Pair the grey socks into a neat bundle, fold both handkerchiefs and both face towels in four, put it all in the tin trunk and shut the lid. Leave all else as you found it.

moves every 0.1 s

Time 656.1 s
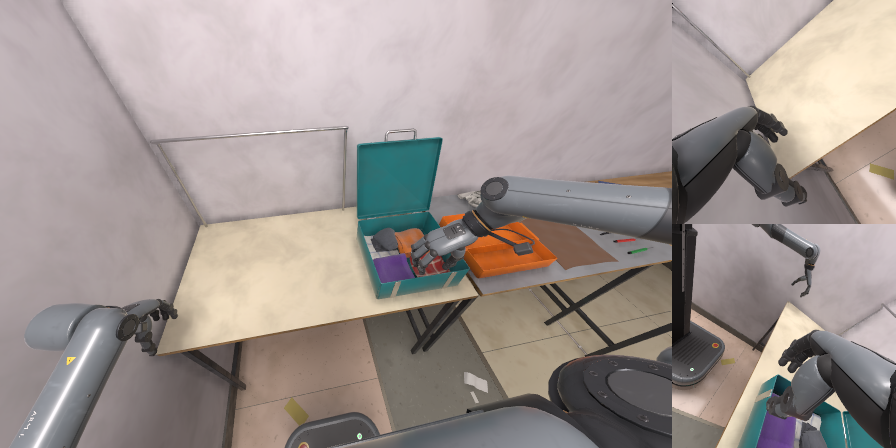C545 R565624335500600501400500492050t517514624i527580625m506580625r484580621e621535270 L389652305504598480518480404080t517502623i528406625m506405624r483406621e406612205 E490545

hold
hold
hold
hold
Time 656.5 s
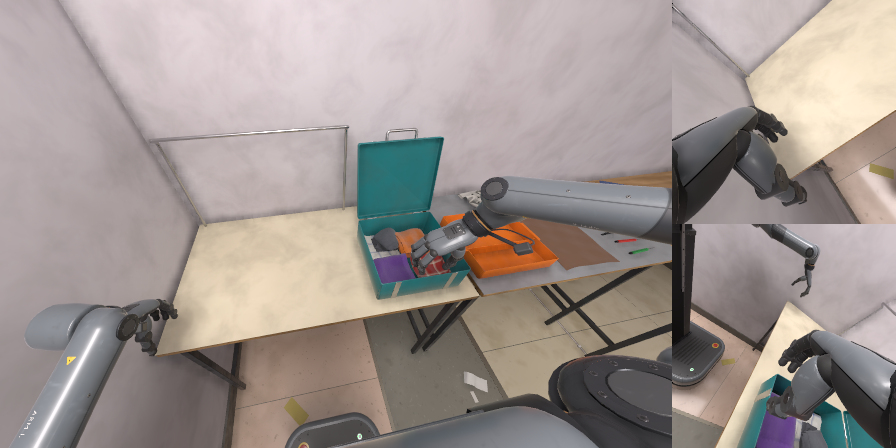C545 R565624334500600500400500492050t517514624i527580625m506580625r484580621e622534269 L389653304504598480518479404080t517502623i528406625m506405624r483406621e407612203 E490545

hold
hold
hold
hold
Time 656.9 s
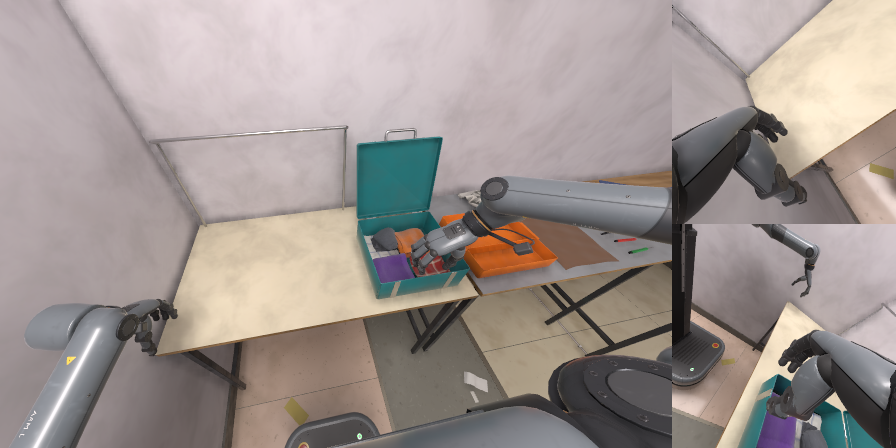C545 R565624335500600501400500492050t517514624i527580625m506580625r484580621e621535269 L389653304504598480518479404080t517502623i528406625m506405624r483406621e406612204 E490545

hold
R500495509500506500500t500501500i500499500m500499500r500499500
R499490520500512500500t500502500i500498500m500498500r500498500
R498488525500515500500t500504500m500499500
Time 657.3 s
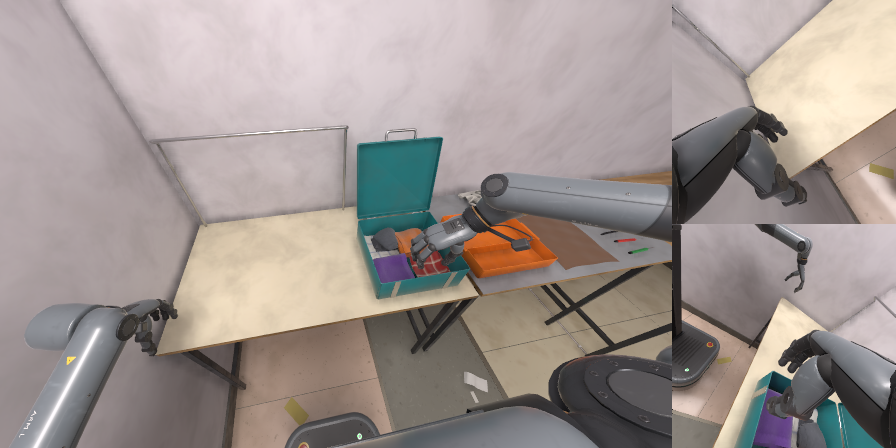C545 R565622339500600500400500501048t517514624i526579625m506579625r484580621e621535270 L389653304504598480518479404080t517502623i528406625m506405624r483406621e406612204 E490545

R498488525500515500500t500502500i500498500m500498500r500498500
R498488525500515500500t500503500i500498500m500499500r500498500
R498488524500515501500t500506499i500496499m500497499r500498500
R499488524500515501500t500501500i500499500m500499500
